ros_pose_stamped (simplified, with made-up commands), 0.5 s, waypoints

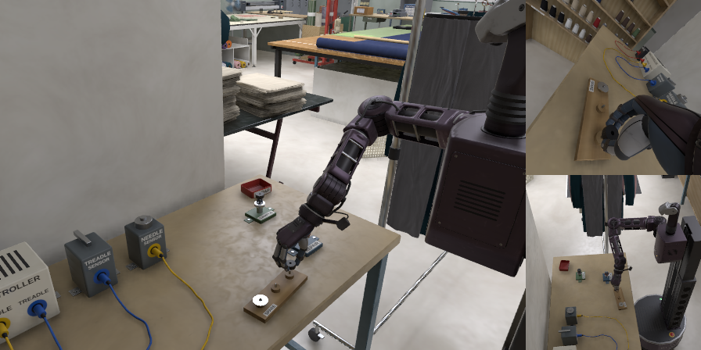R 395 89 51, 0 0 -100, 43 90 0, 18, tips 12 25 104, 20 54 105, 5 56 105, -9 36 47, -18 35 42. Base. Camera -48 740 667, 57 -69 -44, -76 -64 2
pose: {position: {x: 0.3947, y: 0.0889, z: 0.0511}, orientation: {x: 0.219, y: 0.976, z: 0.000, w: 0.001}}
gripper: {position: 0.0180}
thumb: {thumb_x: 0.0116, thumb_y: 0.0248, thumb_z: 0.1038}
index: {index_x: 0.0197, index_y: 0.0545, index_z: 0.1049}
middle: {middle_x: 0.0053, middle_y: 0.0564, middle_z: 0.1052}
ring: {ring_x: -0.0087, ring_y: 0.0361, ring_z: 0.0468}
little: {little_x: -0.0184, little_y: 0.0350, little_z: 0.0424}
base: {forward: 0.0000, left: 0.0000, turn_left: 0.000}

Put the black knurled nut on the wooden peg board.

pose: {position: {x: 0.3940, y: 0.0888, z: 0.0409}, orientation: {x: 0.219, y: 0.976, z: 0.001, w: 0.001}}
gripper: {position: 0.0028}
thumb: {thumb_x: 0.0114, thumb_y: 0.0351, thumb_z: 0.1009}
index: {index_x: 0.0196, index_y: 0.0519, index_z: 0.1034}
middle: {middle_x: 0.0057, middle_y: 0.0490, middle_z: 0.1030}
ring: {ring_x: -0.0088, ring_y: 0.0363, ring_z: 0.0467}
little: {little_x: -0.0181, little_y: 0.0350, little_z: 0.0424}
base: {forward: 0.0000, left: -0.0001, turn_left: 0.000}
